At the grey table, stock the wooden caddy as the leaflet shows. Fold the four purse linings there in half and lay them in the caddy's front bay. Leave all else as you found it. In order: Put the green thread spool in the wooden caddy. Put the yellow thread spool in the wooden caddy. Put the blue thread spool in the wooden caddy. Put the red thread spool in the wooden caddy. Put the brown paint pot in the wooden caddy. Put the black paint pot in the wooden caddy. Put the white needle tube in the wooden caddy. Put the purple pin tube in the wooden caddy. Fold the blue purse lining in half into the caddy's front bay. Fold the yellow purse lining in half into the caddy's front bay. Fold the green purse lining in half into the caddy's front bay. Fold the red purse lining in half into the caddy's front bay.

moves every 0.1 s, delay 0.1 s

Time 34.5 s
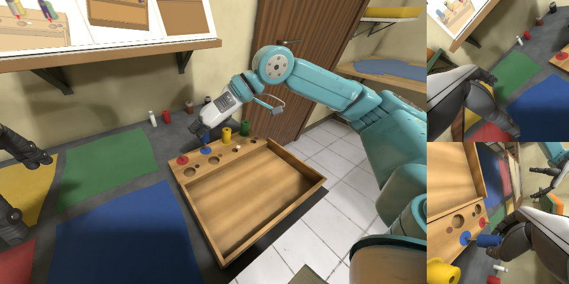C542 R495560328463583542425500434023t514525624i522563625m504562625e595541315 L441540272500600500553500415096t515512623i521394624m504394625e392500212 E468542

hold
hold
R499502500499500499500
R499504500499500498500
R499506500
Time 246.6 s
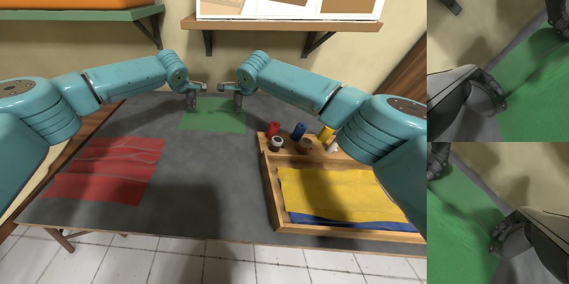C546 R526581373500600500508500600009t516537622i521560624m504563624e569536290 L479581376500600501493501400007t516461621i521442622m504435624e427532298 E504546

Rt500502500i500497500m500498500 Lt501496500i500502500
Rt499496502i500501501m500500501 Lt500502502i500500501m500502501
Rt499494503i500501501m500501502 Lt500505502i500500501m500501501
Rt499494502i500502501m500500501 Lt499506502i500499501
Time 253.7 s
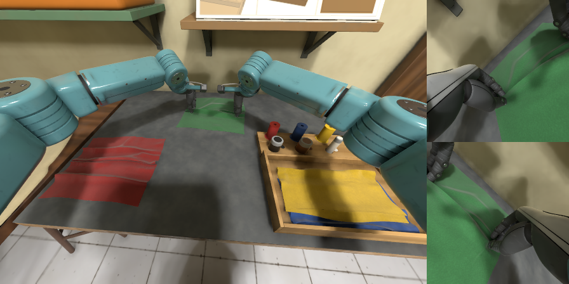C546 R525581370499600500507500600005t516537624i521558625m504558625e572536290 L479581375500600501493501400000t516459624i521445625m504447624e425532298 E504546

Lt501500501
hold
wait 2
Rt500504500i500494499m500494499
Lt500499500
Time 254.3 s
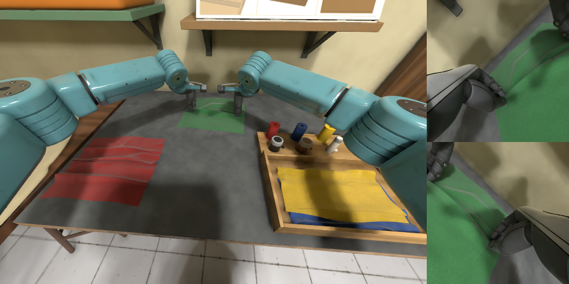C546 R525581370499600500507500600005t516537624i521558625m504558625e572536290 L479581375500600501493501400000t516459624i521445625m504447624e425532298 E504546

Rt500505500
Rt501506498
Rt501508498
Rt500506498
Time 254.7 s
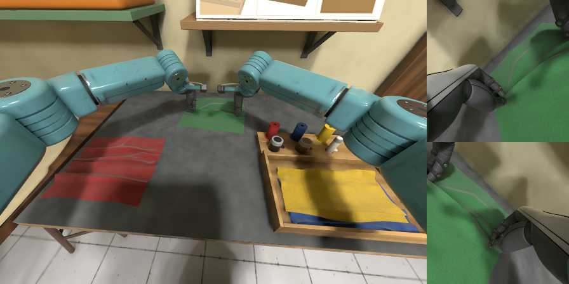C546 R525581369499600500507500600000t516541624i521552625m504552624e572536290 L479581375500600501493501400000t516459624i521445625m504447624e425532298 E504546

Rt500502499 Lt500499500
Rt500500499
Lt500498499
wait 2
Lt500499500
hold
L500501500
R501500501500501499500 L500500500
R501498501 L500498500
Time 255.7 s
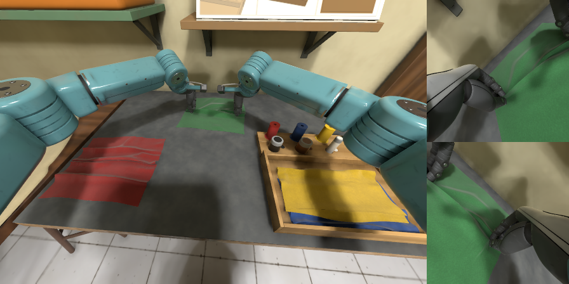C546 R525581369499600500507500600000t516541623i521552625m504552624e572536290 L479581375500600501493501400000t516459624i521445625m504447624e425532298 E504546

R500495501t500501501 L500495500500501501500
R500493500 L500493499
R500493500t501501500 L500493499500500500500t501500500
R500494500 L500494500
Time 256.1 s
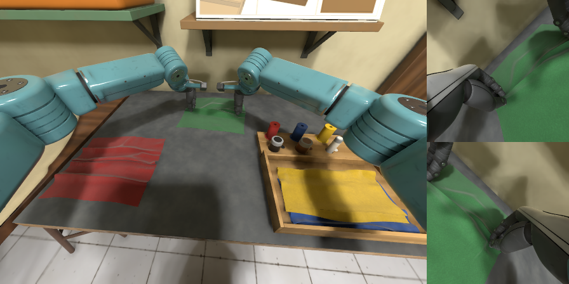C546 R526579370500600500508500600000t516540625i521552625m504552624e572535290 L479579374499600501492501400000t516459624i521446625m504447624e425531298 E504546

R500495500 L500495500
L500497499
R500498500
Rt500501500 L500500500
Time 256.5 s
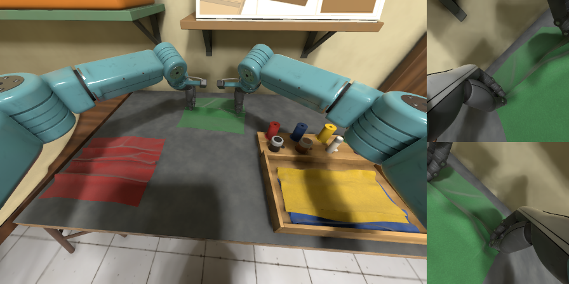C546 R526577370500600500508500600000t516540624i521552625m504552624e572534290 L479577374500600501492501400000t516460624i521446625m504447624e425530298 E504546

R500500500
hold
hold
hold
L500500500
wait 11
R500498500t499497500i500504501m500504501 L500498500e501495500
R500496501t499491500i500509501m500510501 L500496500
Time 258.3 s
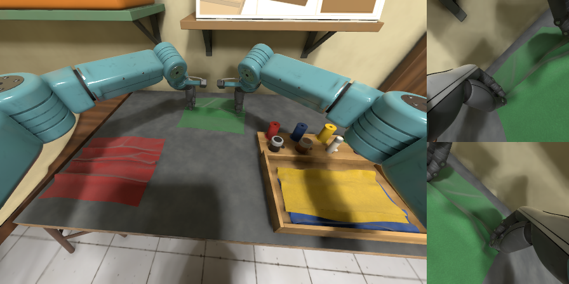C546 R526577370500600500508500600000t516540624i521552625m504552624e572534290 L479577374500600501492501400000t516460624i521446625m504447624e425530298 E504546

R500493501t499486500i500514501m500512501 L500493500
R500493501t500487500i500513500m500513501 L500493500
R500492502t500492500 L500491500
R500492502 L500492500
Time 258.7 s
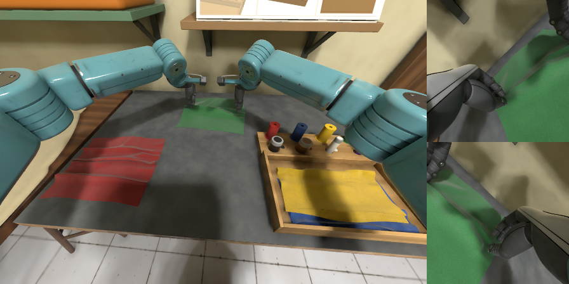C546 R526575370500600500508500600018t515530624i521564626m504563625e571533290 L479575374500600501492501400000t516460624i521446625m504447624e425529298 E504546

R500493501 L500493500
R499495500 L500496500
L500497500
hold
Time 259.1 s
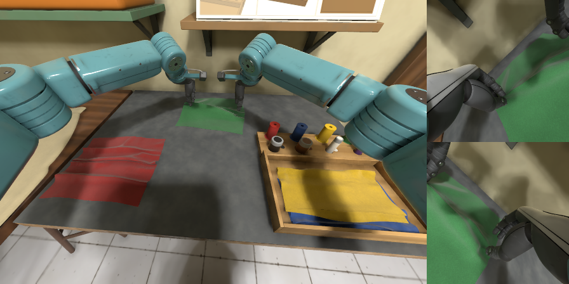C546 R526572370500600500508500600029t515525624i521569625m504569626e570532290 L479572374500600501492501400000t516460624i521446625m504447624e425527298 E504546

hold
hold
R497505500
R493509500
R492513500
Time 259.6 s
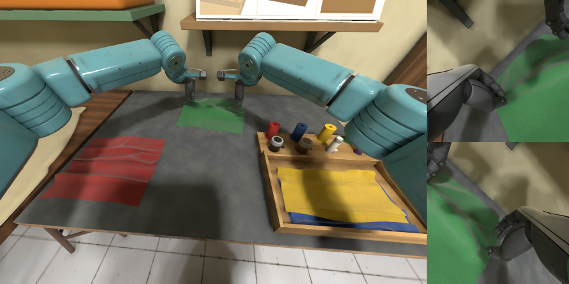C546 R525573370500600500508500600030t515525624i521569625m504569626e570532290 L479572374500600501492501400000t516460624i521446625m504447624e425527298 E504546

R494513500
R496513500
R498511500
R500509500
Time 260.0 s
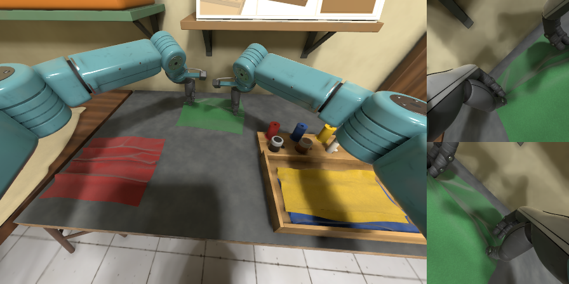C546 R522578370500600500508500600030t515525624i521569625m504569626e568535290 L479572374500600501492501400000t516460624i521446625m504447624e425527298 E504546

R501507500
R500505500
R500503500
R500502500
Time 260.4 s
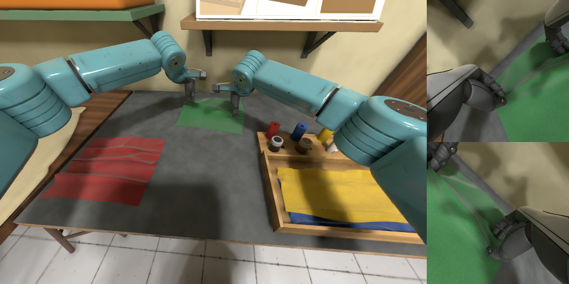C546 R522581370500600500508500600029t515525624i521569625m504569626e568536290 L479572374500600501492501400000t516460624i521446625m504447624e425527298 E504546

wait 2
Rt501511500i500494500m500493500
hold
Rt501512500i500494500m500492500
Rt501515498i500494500m500494500
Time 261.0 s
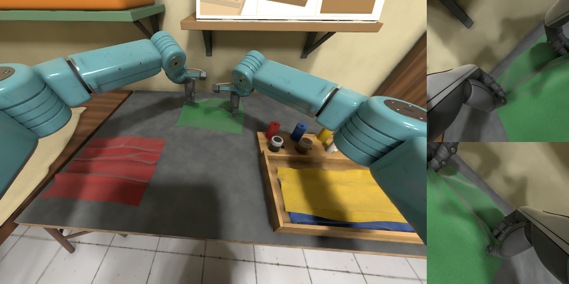C546 R522581370500600500508500600019t515530625i521564625m504563626e568537290 L479572374500600501492501400000t516460624i521446625m504447624e425527298 E504546

Rt502519496i500495500
Rt502518495
Rt501505498
Rt499493501
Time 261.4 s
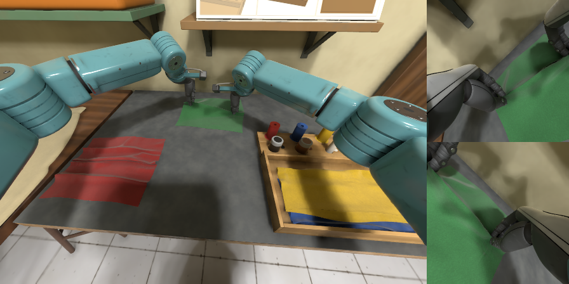C546 R522581371500600500508500600000t517546623i521560626m504559626e568537290 L479572374500600501492501400000t516460624i521446625m504447624e425527298 E504546

Rt499491502
Rt499491502
hold
hold
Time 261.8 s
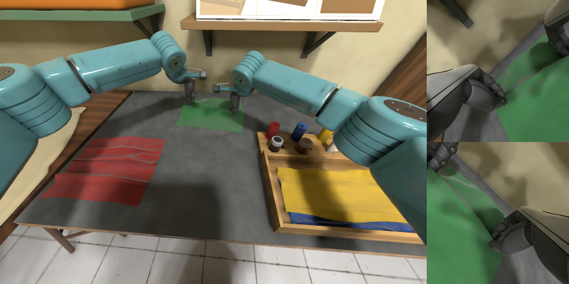C546 R522581371500600500508500600007t516537624i521559626m504558626e568537290 L479572374500600501492501400000t516460624i521446625m504447624e425527298 E504546

hold
Rt501504500i500493499m500494498
hold
Rt501505499
Rt501507498
Rt501510497
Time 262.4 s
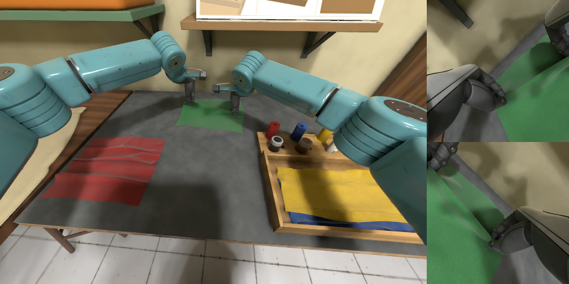C546 R522581370500600500508500600000t516539624i521553625m504553624e568537290 L479572374500600501492501400000t516460624i521446625m504447624e425527298 E504546

Rt501512497
Rt501513496
Rt501513495
Rt500508497
Rt500503499
Rt501501500
Rt501501500
Rt500501499
R500501500t500502498
R500500500
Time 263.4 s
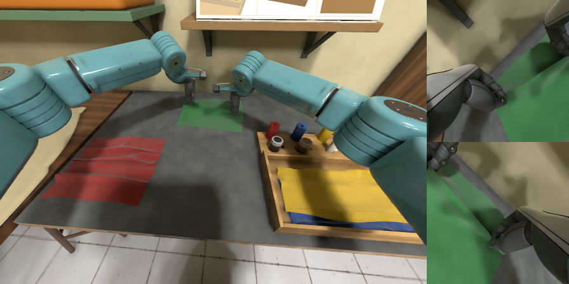C546 R522581370500600500508500600000t516540624i522554625m504553624e568537290 L479572374500600501492501400000t516460624i521446625m504447624e425527298 E504546

R500497501t500502499
R500494501500499500500e500493500
R500491500t501501500
R501490500
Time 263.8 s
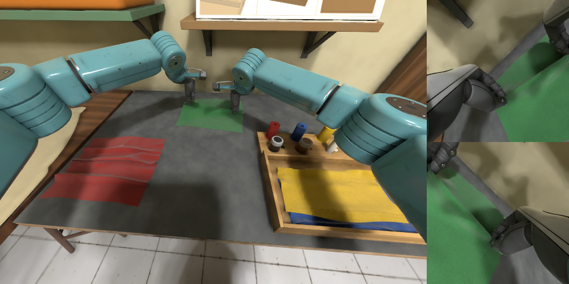C546 R522580371500600500507500600000t516540624i522554625m504553624e568535290 L479572374500600501492501400000t516460624i521446625m504447624e425527298 E504546

R501489501
R500489501
R500489500
R500490500
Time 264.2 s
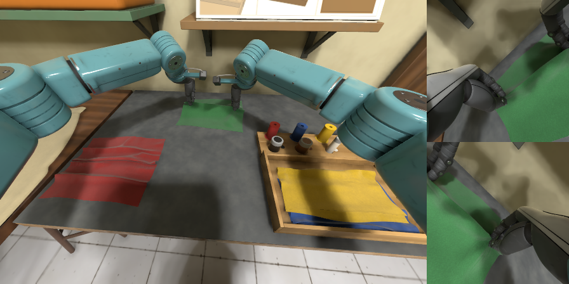C546 R523575371500600500507500600000t516540624i522554625m504553624e568533290 L479572374500600501492501400000t516460624i521446625m504447624e425527298 E504546

R500493500
R500497500
hold
hold
hold
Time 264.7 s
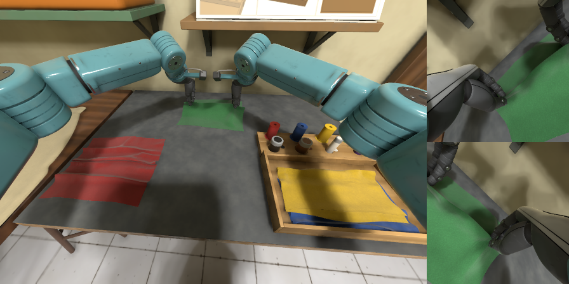C546 R523572371500600500507500600000t516540624i522554625m504553624e568531290 L479572374500600501492501400000t516460624i521446625m504447624e425527298 E504546

R500498497502500500500 L500499497502500499500
R499496493504501500500 L500497493504500499500
R499494489505501499500 L499494489505500499500
R499493487506500499500 L498493487505500499500
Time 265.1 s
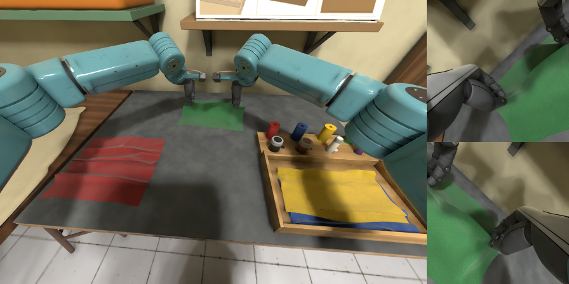C546 R522571369500600504508496600000t516540624i522554625m504553624e570531290 L479571372501600505492505400000t516460624i521446625m504447624e423527297 E504546

R499492487506500500500 L499492487506500500500
R499490487506500500500 L499491487506500500500
R499489488505500499500 L499489488505500499500
R500488489505500499500 L499488489504500499500
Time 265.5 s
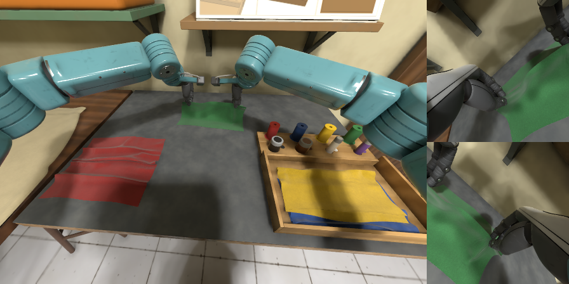C546 R522567364501599513508487599000t516540624i522554625m504553624e577531289 L478567367501599513492513401000t516460624i521446625m504447624e416526295 E504546

R499486490505500500500e509491497 L500487489504500500500e492491496
R500485490504500500500 L499486490505499500500
R499485489503500500500 L499484490504500500500
R499484489503500500500 L499484490503500500500
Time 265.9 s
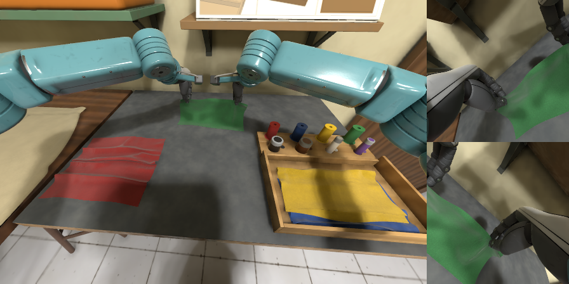C546 R522561360502598519507481598000t516540624i522554625m504553624e581528287 L478562363502598520493520402000t516460624i521446625m504447624e412523293 E504546

R499484489 L499483489
R499483488501500500500 L499483488501500500500
R499483487 L499483487
R499483486 L499483486499500500500
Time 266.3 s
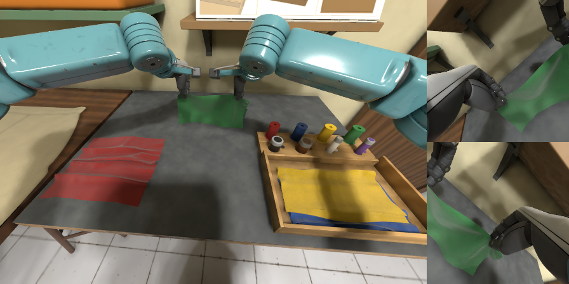C546 R521555356502598522508478597000t516540624i522554625m504553624e583525286 L478555359502597522493522403000t516460624i521446625m504447624e409520291 E504546

R499483486499500500500 L499483485
R499482485498500499500 L499482484498500500500e497487495
R498481484497500500500 L499482484e497485494
R498481483497500500500 L499481483497500500500e497486494
